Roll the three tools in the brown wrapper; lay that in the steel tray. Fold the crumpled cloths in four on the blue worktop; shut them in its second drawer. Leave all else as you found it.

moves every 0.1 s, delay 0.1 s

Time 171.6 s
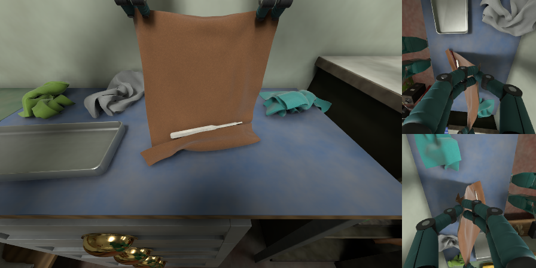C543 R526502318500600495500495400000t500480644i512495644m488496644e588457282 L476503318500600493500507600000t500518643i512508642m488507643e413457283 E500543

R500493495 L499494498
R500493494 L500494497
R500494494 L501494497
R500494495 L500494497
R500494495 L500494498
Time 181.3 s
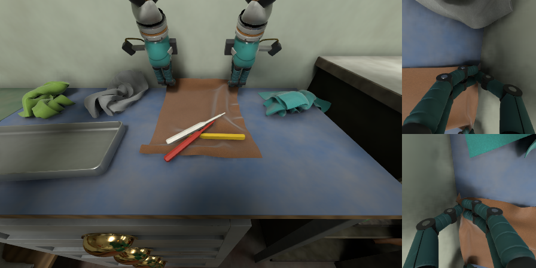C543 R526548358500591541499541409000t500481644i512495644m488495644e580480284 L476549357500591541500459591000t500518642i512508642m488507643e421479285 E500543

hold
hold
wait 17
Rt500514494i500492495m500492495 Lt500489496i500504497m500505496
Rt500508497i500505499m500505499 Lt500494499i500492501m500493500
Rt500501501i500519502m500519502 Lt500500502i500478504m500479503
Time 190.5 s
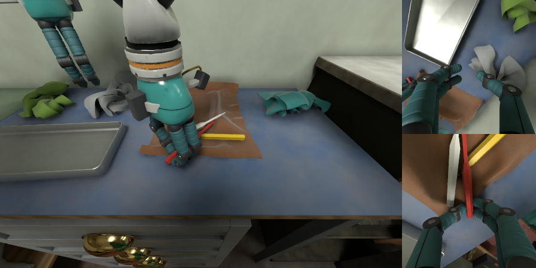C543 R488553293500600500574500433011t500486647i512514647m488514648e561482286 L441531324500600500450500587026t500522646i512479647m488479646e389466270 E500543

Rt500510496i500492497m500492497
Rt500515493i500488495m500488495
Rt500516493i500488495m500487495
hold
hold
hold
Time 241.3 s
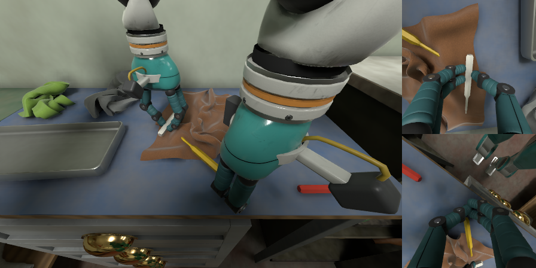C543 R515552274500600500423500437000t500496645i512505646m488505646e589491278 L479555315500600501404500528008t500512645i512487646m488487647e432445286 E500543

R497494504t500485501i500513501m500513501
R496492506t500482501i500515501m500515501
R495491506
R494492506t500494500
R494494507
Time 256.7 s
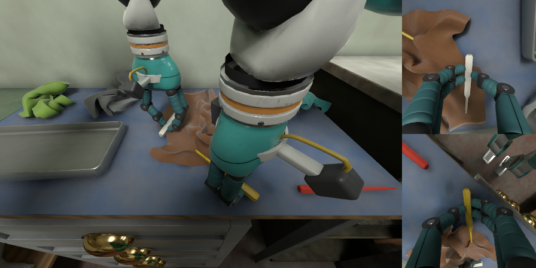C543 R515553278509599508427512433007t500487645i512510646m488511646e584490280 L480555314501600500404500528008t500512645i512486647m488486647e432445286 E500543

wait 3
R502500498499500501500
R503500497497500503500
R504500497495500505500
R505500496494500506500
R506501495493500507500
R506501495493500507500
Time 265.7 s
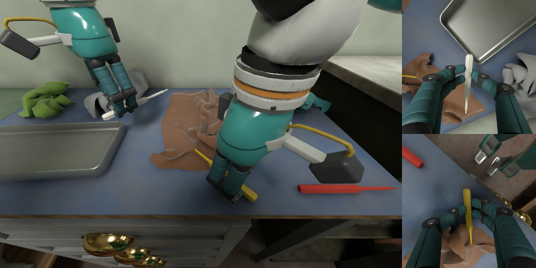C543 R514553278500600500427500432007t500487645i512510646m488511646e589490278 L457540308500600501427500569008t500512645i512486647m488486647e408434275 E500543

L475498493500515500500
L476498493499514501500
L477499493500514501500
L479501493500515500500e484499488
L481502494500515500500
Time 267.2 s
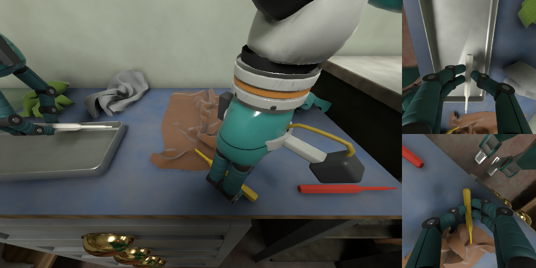C543 R514553278500600500427500432007t500487645i512510646m488511646e589490278 L427544299500600500502500600008t500512645i512487647m488486647e383440259 E500543

L496519499
L499517500
L500513500
L500507500
hold
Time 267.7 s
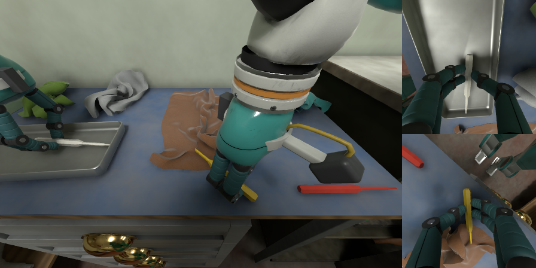C543 R514553278500600500426500432007t500487645i512510646m488511646e589490278 L426552298500600500506500600008t500512645i512487647m488486647e384444261 E500543

hold
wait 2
Lt500495498i500505498m500505498
Lt500499500i500501500m500501500
Lt500501500i500498500m500498500
Lt500502500i500497500m500497500
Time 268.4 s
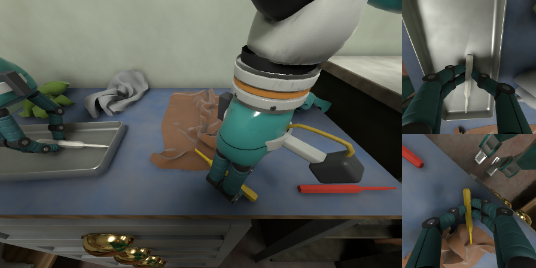C543 R514553278500600500427500432007t500487645i512510646m488511646e589490278 L426553298500600500506500600011t500513646i512485647m488485647e384444261 E500543

Lt500503500i500496500m500496500
Lt500507500i500494500m500495500
Li500496500
Li500498500
hold
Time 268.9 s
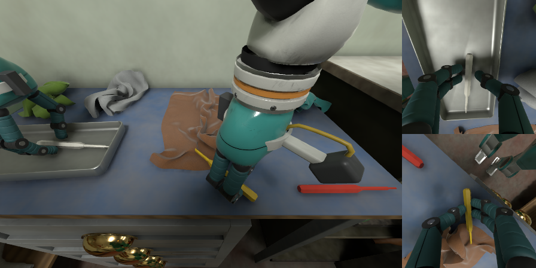C543 R514553278500600500427500432007t500487645i512510646m488511646e589490278 L426553298500600500506500600023t500520646i512480647m488480647e384444261 E500543

hold
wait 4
L500494500
L500488500e500491496
L501481500
L502477500
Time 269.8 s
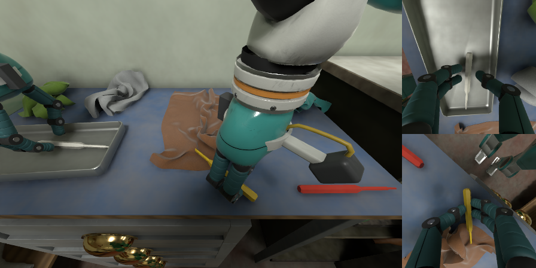C543 R514553278500600500427500432007t500487645i512510646m488511646e589490278 L426549298500600501506499600024t500521646i512480647m488479647e384442260 E500543

L504480501500496500500
L508484502500492500500
L511490504499488500500
L514495504499486499500
L516497505500485499500
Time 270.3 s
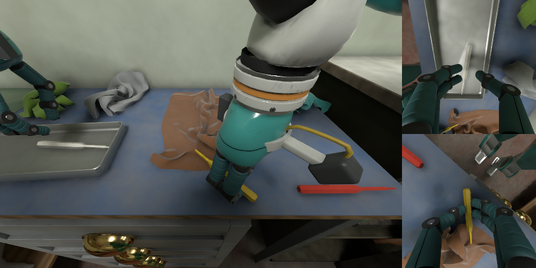C543 R514553278500600500427500432007t500487645i512510646m488511646e589490278 L430541299500600500492500600024t500521646i512480647m488479647e384438259 E500543

L516498505500484500500e512496511
L516498505500484500500e514496512
L516498505500485500500e512497510
L516498505500485500500e511498509
L516499505500485499500e512498509
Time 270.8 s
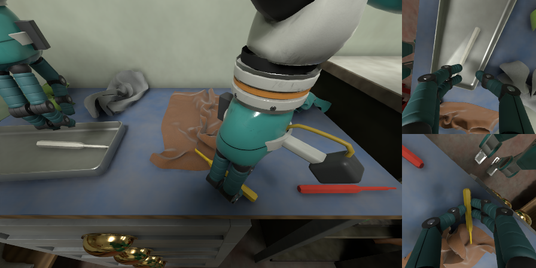C543 R514553278500600500427500432007t500487645i512510646m488511646e589490278 L438540302500600500464500593024t500521646i512480647m488479647e390437264 E500543

L516499504500485499500
L516498504500484500500
L516498505500484500500
L516498505500485500500
L516498504500485500500
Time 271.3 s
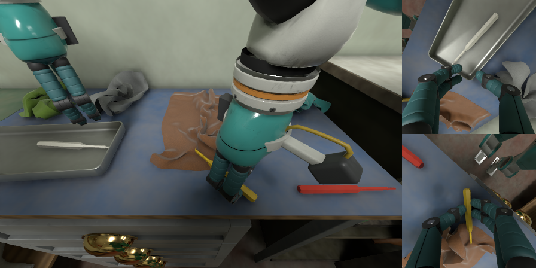C543 R514553278500600500427500432007t500487645i512510646m488511646e589490278 L448539305500600500436500577024t500521646i512480647m488479647e398436270 E500543

L516498505500485499500
L516498505500485499500
L516499504500484500500e515497508
L516499504500484500500e516496508
L516498505500485500500e515498507
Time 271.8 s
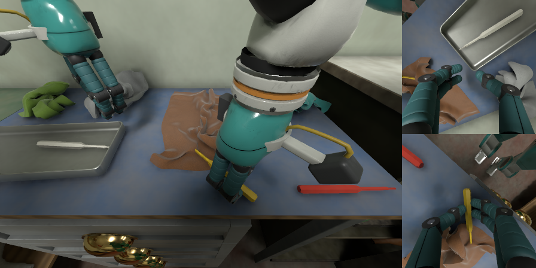C543 R514553278500600500427500432007t500487645i512510646m488511646e589490278 L457538307500600500417500555024t500521646i512480647m488479647e406435275 E500543

L516498505500485499500e514499507
L517499504500485499500
L520502503500485500500
R500499501 L524501504500485500500
L526503503500485500500
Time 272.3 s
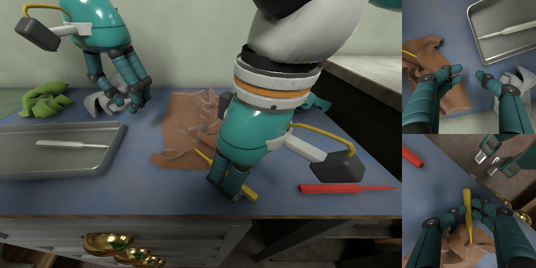C543 R514553278500600500427500432007t500487645i512510646m488511646e589490278 L467538309500600500404500529024t500521646i512480647m488479647e415434279 E500543

L527505502500485500500
L528505502500485499500e526502508
L527505502500486499500e526502507
L522504502500489500500e521502505
L515503501500493500500
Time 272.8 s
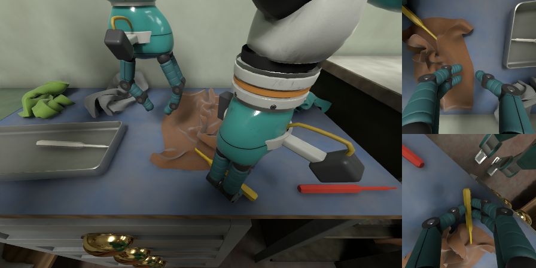C543 R514553278500600500427500432007t500487645i512510646m488511646e589490278 L480540310500600500400500506024t500521646i512480647m488479647e426436282 E500543

L508501500500496499500
hold
hold
hold
Lt500508500i500493500m500493500
Lt500516500i500484500m500485500
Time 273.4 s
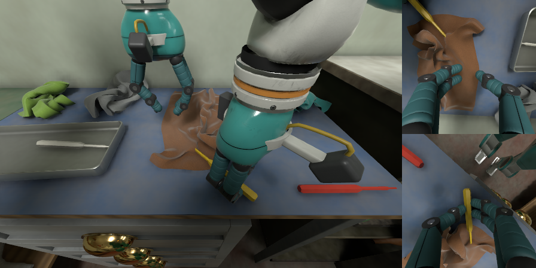C543 R514553278500600500427500432007t500487645i512510646m488511646e589490278 L483541310501600500400501500024t500521646i512480647m488479647e429437283 E500543

Lt500516500i500485500m500485500
Lm500490499
hold
hold
hold
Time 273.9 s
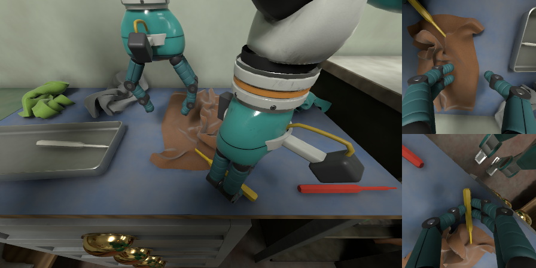C543 R514553278500600500427500432007t500487645i512510646m488511646e589490278 L483541310501600500400501500057t500538646i512464647m488464647e429437283 E500543

Li500499500
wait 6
L501502500
L502504500
L503507500500500499500
L505508500
L505509500500500498500
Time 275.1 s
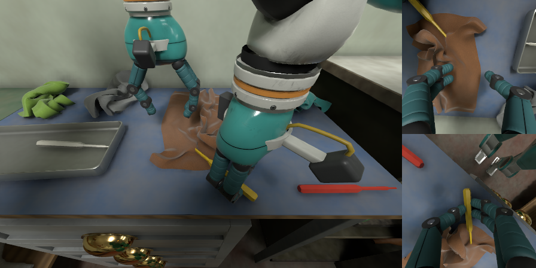C543 R514553278500600500427500432007t500487645i512510646m488511646e589490278 L484543310502600500400502500058t500538646i512463647m488463646e430439284 E500543

L505509500
L505509500500500498500
L505509500
L504510500500501499500
L502510500
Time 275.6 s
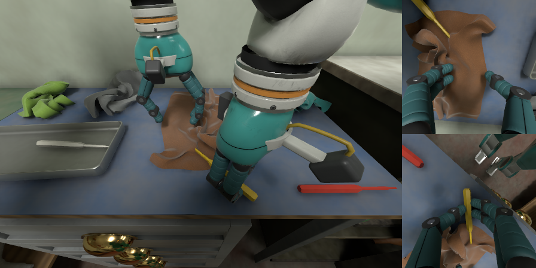C543 R514553278500600500427500432007t500487645i512510646m488511646e589490278 L487548310504600500400504501058t500538646i512463647m488463646e431443285 E500543

L501510500
L500510500
L500511500e505504501
L500510500
L500508500
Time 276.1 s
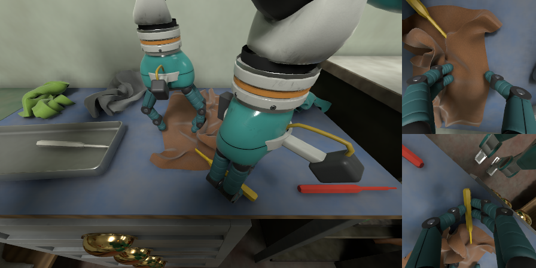C543 R514553278500600500427500432007t500487645i512510646m488511646e589490278 L487553310505600500400505501058t500538646i512463647m488463646e433446286 E500543

L500506500
L500504500
hold
L500504500500500499500
hold
Lt500496500i500504500m500504500
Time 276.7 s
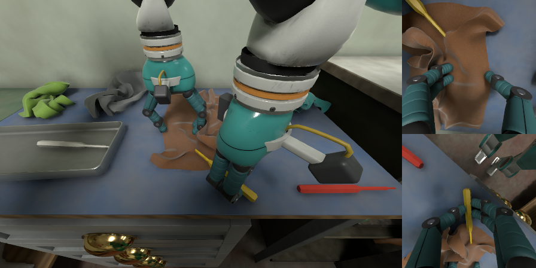C543 R514553278500600500427500432007t500487645i512510646m488511646e589490278 L487555311504600500400504501058t500539645i512463647m488463646e434447287 E500543

Lt500495500i500505500m500505500
Li500505500m500505500
Lt500495500i500505499m500505500
Li500505500m500505500
Lt500500501i500505500m500505500
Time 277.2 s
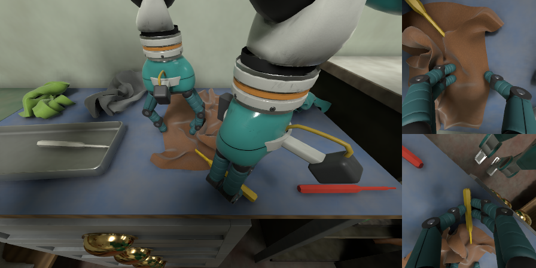C543 R514553278500600500427500432007t500487645i512510646m488511646e589490278 L487555311504600500400504501051t500537645i512469646m488469646e434447287 E500543

Li500505500m500505500
Li500505500m500505500
Li500505500m500505500
Lt500499500i500505500m500505500
Li500505500m500505500
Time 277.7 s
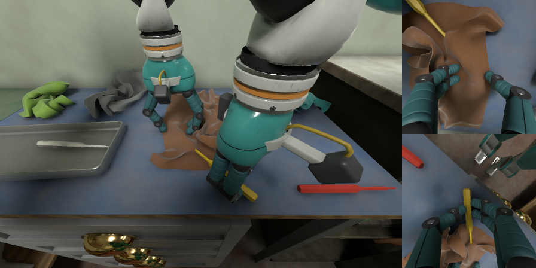C543 R514553278500600500427500432007t500487645i512510646m488511646e589490278 L487555311504600500400504501045t500538646i512476647m488477646e434447287 E500543

Li500505500m500505500
Li500505500m500505500
Li500505500m500505500
Li500505500m500505500
Li500505500m500505500
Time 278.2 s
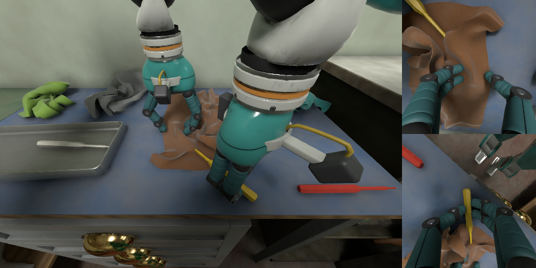C543 R514553278500600500427500432007t500487645i512510646m488511646e589490278 L487555311504600500400504501037t500538645i512483647m488484647e434447287 E500543

Li500505500m500505500
Li500505500m500505500
Li500505500m500505500
Li500505500m500505500
Li500506500m500505500
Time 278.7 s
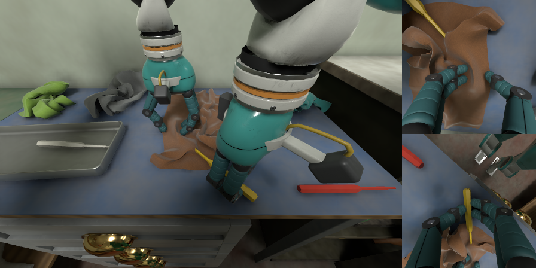C543 R514553278500600500427500432007t500487645i512510646m488511646e589490278 L487555311504600500400504501030t500538645i512490647m488491647e434447287 E500543

Li500506500m500505500
Li500506500m500505500
Li500506499m500506500
Lt500487498i500509495m500508496
Lt500474494i500516491m500516491
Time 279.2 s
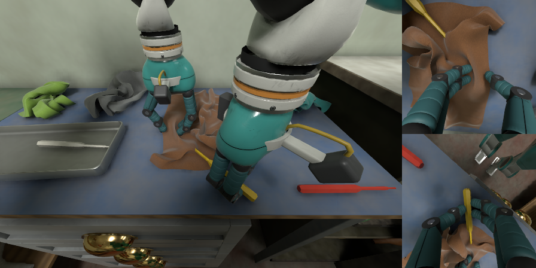C543 R514553278500600500427500432007t500487645i512510646m488511646e589490278 L487555311504600500400504501023t500538645i512498647m488498647e434447287 E500543

Lt500465488i500521486m500521486
Lt500472489i500518490m500517490
Lt500479491i500514492
Lt500480492i500513493m500512494
hold
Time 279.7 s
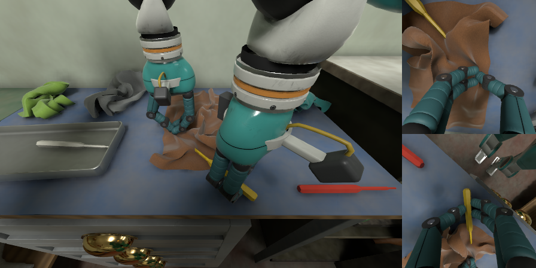C543 R514553278500600500427500432007t500487645i512510646m488511646e589490278 L487555310505600500400505501000t500519642i512509641m488510641e433447286 E500543

Lt500479491
L499502500
hold
Lm500512492
Lt500479490
hold
hold
hold
hold
L499503500
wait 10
L499505500
L499507500
hold
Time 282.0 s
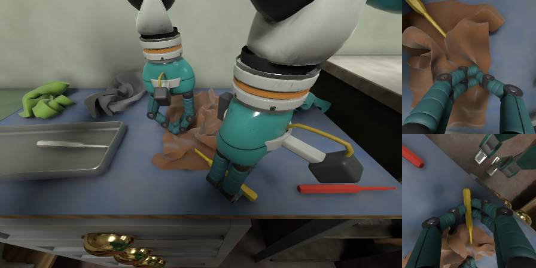C543 R514553278500600500427500432007t500487645i512510646m488511646e589490278 L488555311505600500400505501000t500519643i512509642m488510641e433447287 E500543

hold
hold
hold
R502500499
R503499498
R504499497
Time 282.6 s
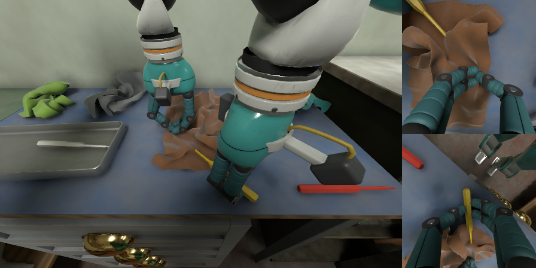C543 R515553278500600500427500432007t500487645i512510646m488511646e589490278 L488555311505600500400505501000t500519643i512509642m488510641e434447287 E500543

R504500496
R505500496
R505500496
L498507500
L498507500
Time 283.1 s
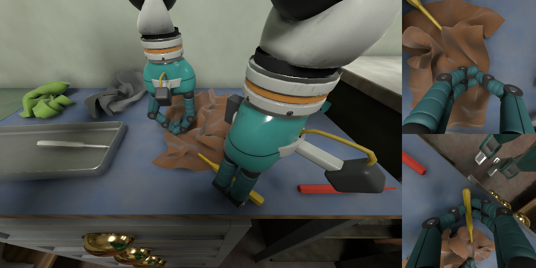C543 R516553276499600501427500432007t500487645i512510646m488511646e591490277 L488555310505600500400505501000t500519643i512508642m488511641e434447287 E500543

R502501498
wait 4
R504500497
R505500495
R506501495
R506501494
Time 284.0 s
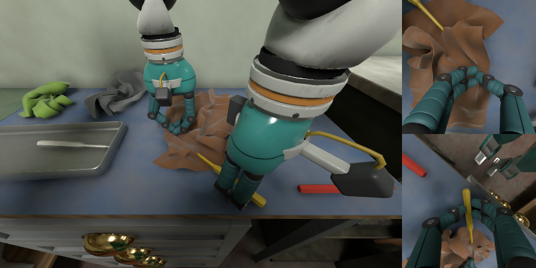C543 R517553276499600501427500432007t500487645i512510646m488511646e591490277 L488555310505600500400505501000t500519642i512508642m488511641e434447287 E500543

R505500495
R503500498
hold
hold
R500500500
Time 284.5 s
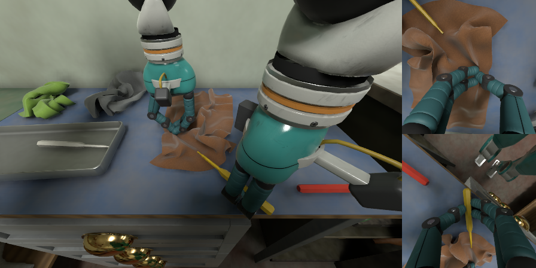C543 R519553274500600500427500432007t500487645i512510646m488510646e593490276 L488555310505600500400505501000t500519642i512509641m488510641e434447287 E500543

hold
Lm500511493
L498505501t500484494i500503497m500502497
L498504501t500494500i500485503m500484503
L498503501t500502503i500475505m500475505
L500501500t500505504i500472506m500471506
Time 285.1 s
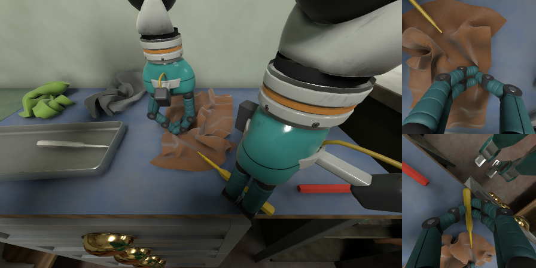C543 R519553274500600500427500432007t500487645i512510646m488510646e593490276 L487555310504600500400504501000t500516642i512502642m488502642e433447287 E500543

L501500500t500507504i500481503m500480503
L500500501t500507503i500492501m500491501
Lt500507502m500498500
L499501500t500506502
hold
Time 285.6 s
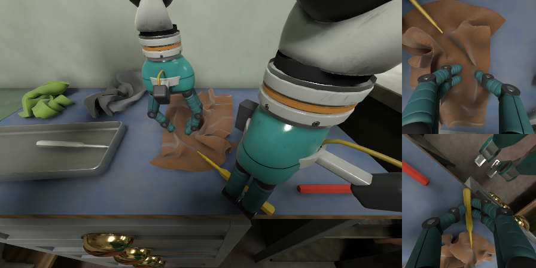C543 R519553274500600500427500432007t500487645i512510646m488510646e593490276 L487554310505600500400505501023t500520645i512480647m488480647e433447286 E500543

Lt500505502
R500500500
R500496500 L499497500500500501500t500504501
R501491500 L498492499
R504487501m500477489 L499484499500500502500t500500499
R507485502 L499479499500500503500t500497499
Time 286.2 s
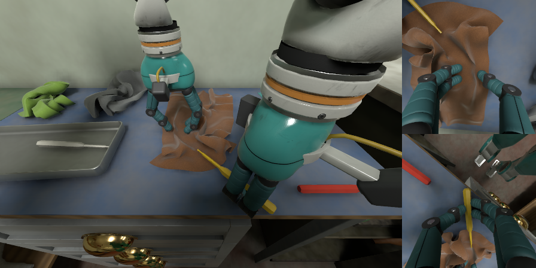C543 R519550274500600500427500432007t500487645i512510646m488510646e594488276 L487552310504600500400504501028t500525647i512480647m488480647e433444286 E500543

R511487505500505500500 L498479499500502503500t500497499e501484496
R515491507499510500500 L496483497499505502500
R518496509499512500500 L493489496499509502500
R520498511500512500500 L491492495500513501500
R521499512500512500500 L490495494500515500500
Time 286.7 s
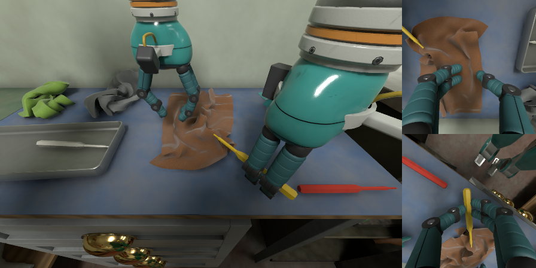C543 R527545277500600500418500443007t500487645i512510646m488511646e602484273 L484543309500600500401500511025t500522646i512480647m488480647e430438284 E500543

R522500512500512500500 L489496494500515500500
R522500511500513499500 L488496493500515500500
R522499511500513499500 L488496493500515500500e489494496
R521499511500512500500 L489496494500514501500
R521500511500512500500 L489496494500514501500
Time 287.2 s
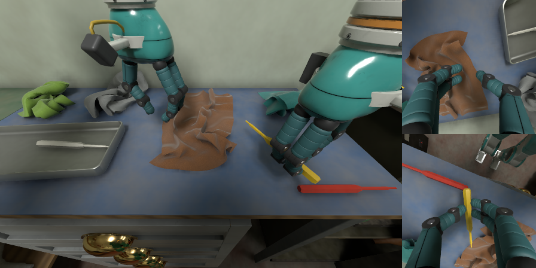C543 R537544283500600500408500462007t500487645i512510646m488511646e610481268 L479540306500600501407500536025t500522646i512480647m488480647e424436282 E500543

R522500512500512500500 L489496493499515500500
R521500512500512500500 L489496493499515500500
R521501512500512500500 L489497494500515501500
R520502512500512500500 L489496494500515501500
R519505512500511500500 L489496494500514500500
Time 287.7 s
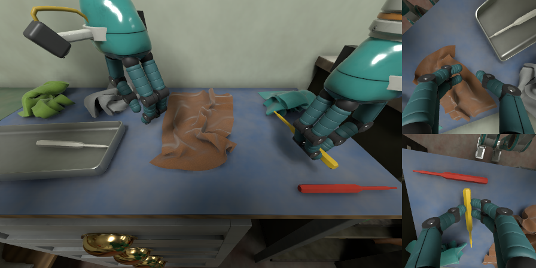C543 R549544289500600500401500483007t500487645i512510646m488511646e618478261 L473538302500600500420500560025t500522646i512480647m488480647e418434280 E500543

R517508512500510500500 L489496493500514500500e489496493
R512508510500508499500 L491497495500511500500e493496495
R508506507501505499500 L494498497500508500500
R504506503500502500500 L497501498
L499499500
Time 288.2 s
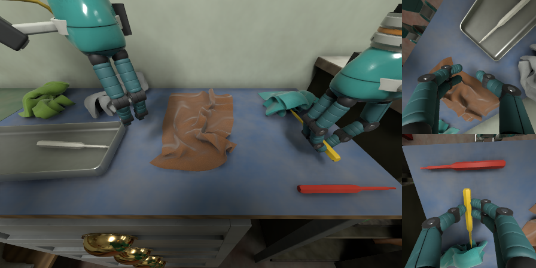C543 R557548295500600500400500500007t500487645i512510646m488510646e621479258 L468536300500600500436500577025t500522646i512480647m488480647e412433277 E500543

hold
hold
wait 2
R499501500t500524488i500481491m500480490
R499503500t500521490i500483492m500482491
R500506500t500519492i500485494m500484493
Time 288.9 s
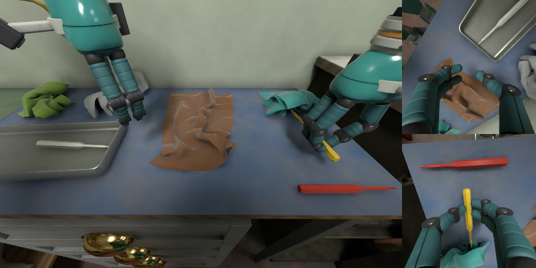C543 R557548295500600500400500500007t500486645i512510646m488511646e621479258 L468536299500600500436500577025t500522646i512480647m488480647e412433277 E500543

R501508500t500517492i500486494m500485493
R500509500t500516493i500487495m500486494
R500509500i500488495m500487495
R500507500t500515494
R500505500t500514494m500488495
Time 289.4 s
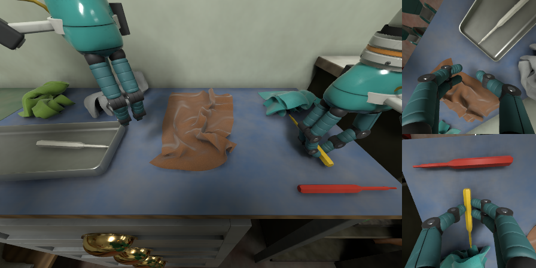C543 R557552295500600500400500500008t500486646i512511647m488511646e620481258 L468536299500600500436500577025t500522646i512480647m488480647e412433277 E500543

Ri500489495
hold
hold
Rt500507498i500494498m500494498
Rt500501500i500499500m500499500
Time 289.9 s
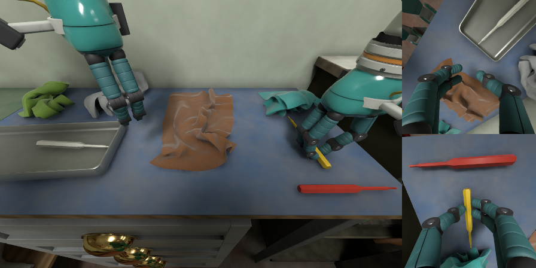C543 R557553295500600500400500500009t500485646i512511647m488511647e620482258 L468536299500600500436500577025t500522646i512480647m488480647e412433277 E500543

Rt500499500i500502500m500502500
Rt500498500i500503500m500503500
Rt500497499i500504499m500504499
Rt500493500i500507500m500507500
Rt500495500
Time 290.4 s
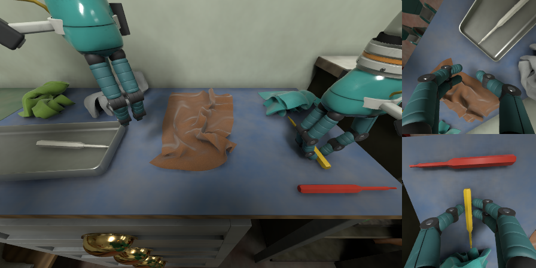C543 R557553295500600500400500500016t500482646i512514647m488514646e620482258 L468536299500600500436500577025t500522646i512480647m488480647e412433277 E500543

Rt500498500
Ri500502500m500502500
hold
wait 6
R500495500
R500489500
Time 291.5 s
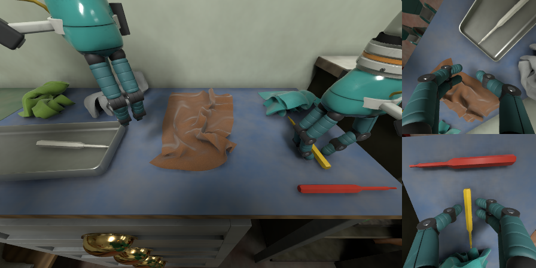C543 R557552295500600500400500500025t500479646i512520647m488520647e620481258 L468536299500600500436500577025t500522646i512480647m488480647e412433277 E500543

R500482500
R499479500
R497479501500497500500
R494483501500494500500
R492487502500490500500
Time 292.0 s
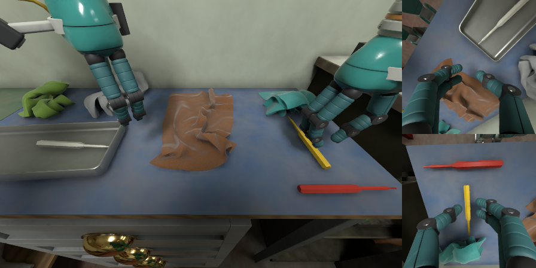C543 R556543295500600500400500497025t500479646i512520647m488520647e621477258 L468536299500600500436500577025t500522646i512480647m488480647e412433277 E500543

R489491502499487500500
R489493503500486500500e492495509
R488494503500485500500
R487494502500485500500
R488495501500486500500
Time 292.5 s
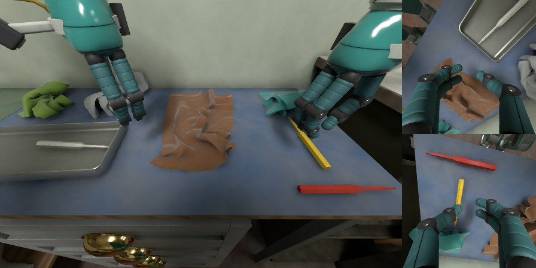C543 R549539296500600500405500470025t500479646i512520647m488520647e616475264 L468536299500600500436500577025t500522646i512480647m488480647e412433277 E500543

R488494502500486500500
R488494503500485500500
R488495502500485500500
R488494502500486500500
R488494502500486500500
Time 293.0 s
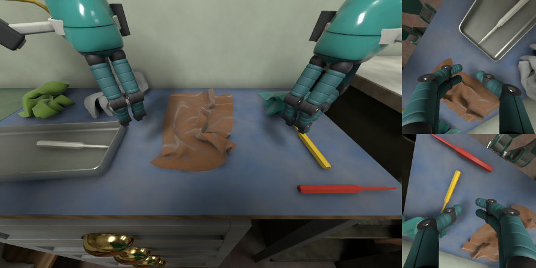C543 R543536297500600500415500447025t500479646i512520647m488520647e612475267 L468536299500600500436500577025t500522646i512480647m488480647e412433277 E500543

R487494502500485500500
R487494502500485500500
R488495502500486500500
R491496502500489500500
R494497502500493500500
